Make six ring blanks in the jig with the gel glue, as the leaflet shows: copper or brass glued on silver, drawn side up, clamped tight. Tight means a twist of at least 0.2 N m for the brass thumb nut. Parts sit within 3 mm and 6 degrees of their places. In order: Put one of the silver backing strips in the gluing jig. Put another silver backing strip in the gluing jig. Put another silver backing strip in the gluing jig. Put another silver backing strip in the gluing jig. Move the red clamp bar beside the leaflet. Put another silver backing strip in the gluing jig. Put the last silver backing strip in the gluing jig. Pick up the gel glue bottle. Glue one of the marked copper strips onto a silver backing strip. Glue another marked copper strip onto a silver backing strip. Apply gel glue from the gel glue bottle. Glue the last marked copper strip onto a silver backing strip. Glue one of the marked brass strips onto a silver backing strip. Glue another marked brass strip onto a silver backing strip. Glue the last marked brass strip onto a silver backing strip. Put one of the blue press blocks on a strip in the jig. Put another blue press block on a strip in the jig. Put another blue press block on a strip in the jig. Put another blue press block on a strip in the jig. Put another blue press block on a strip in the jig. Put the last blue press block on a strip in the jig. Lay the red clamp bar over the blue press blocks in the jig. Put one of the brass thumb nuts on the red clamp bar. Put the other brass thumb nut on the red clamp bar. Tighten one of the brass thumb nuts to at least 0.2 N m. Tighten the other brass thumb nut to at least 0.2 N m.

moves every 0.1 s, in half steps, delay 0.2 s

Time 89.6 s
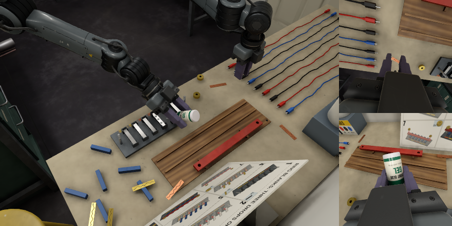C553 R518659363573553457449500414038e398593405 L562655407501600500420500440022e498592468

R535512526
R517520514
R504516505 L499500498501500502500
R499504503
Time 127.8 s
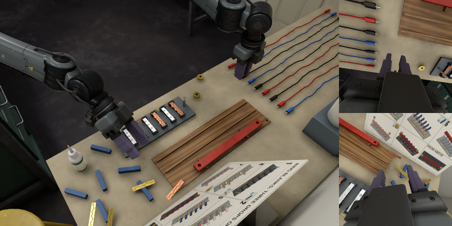C553 R484653330561565455465471411056e371586378 L562655407500600500420500440022e499592467

R541516469559540489500
R537518470558542492500
R531518471557544495500
R527516473555546496500
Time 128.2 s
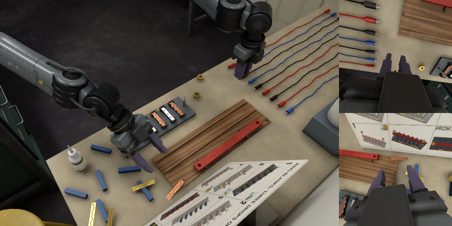C553 R494656323556577469438514423056e388591379 L562655407500600500420500440022e499592467

R524516474554548498500
R518516477552548503500
R514514478551548506500
R511514480549550507500
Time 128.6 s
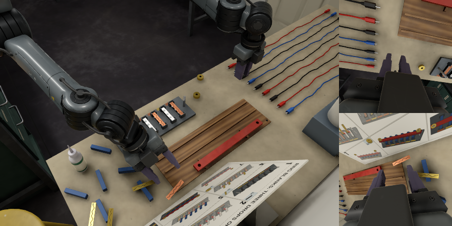C553 R500660317549586485417541462056e408592379 L562655407500600500420500440022e499592467

R508514483548552509500
R504512485548552514500
R501510488545554517500
R500510491541554519500
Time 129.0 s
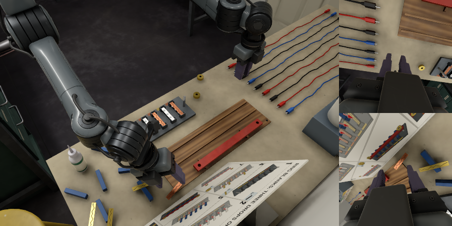C553 R502663313541591502409540513056e426587375 L562655407500600500420500440022e499592467

R498508495539550520500
R498504496533544520500
R499502498524534516500
R498502501516524511500
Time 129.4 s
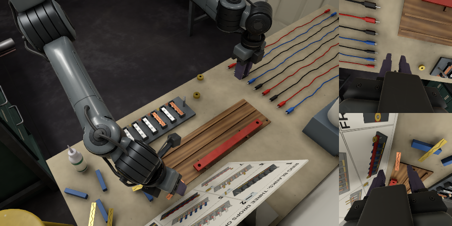C553 R502665312531594517419516557056e436581368 L562655407500600500420500440022e499592467

hold
R499500498501502502500
hold
hold
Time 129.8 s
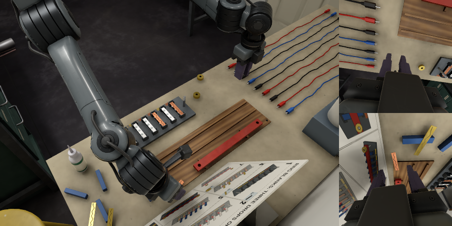C553 R502666312527594522428504569056e438579366 L562655407500600500420500440022e499592467

R501506502498500501466
R501510502
R501512502
R502512499
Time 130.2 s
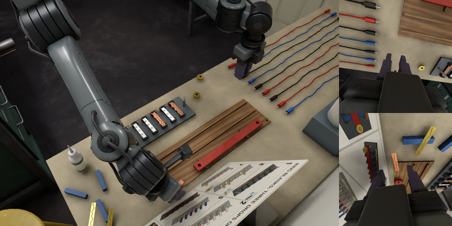C553 R502666312527594522428504569056e437579366 L562655407500600500420500440022e499592467

R503512501500498500500
R501512502
R500512500
R502514499
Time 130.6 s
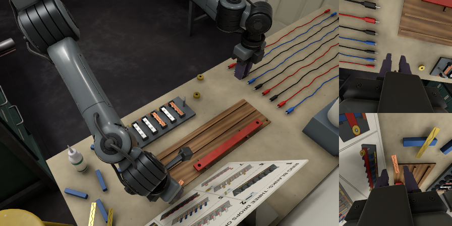C553 R502669312526594522427504568025e438578363 L562655407500600500420500440022e499592467

R505522502
R507530506
R506526504
R503518503500498500500
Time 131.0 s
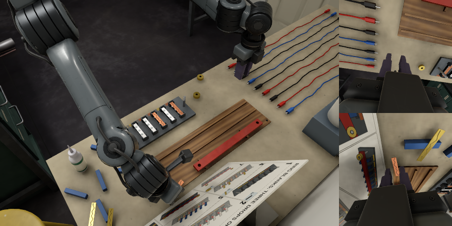C553 R503673312526594522427504568022e439575359 L562655407500600500420500440022e499592467

R503510501
hold
hold
hold
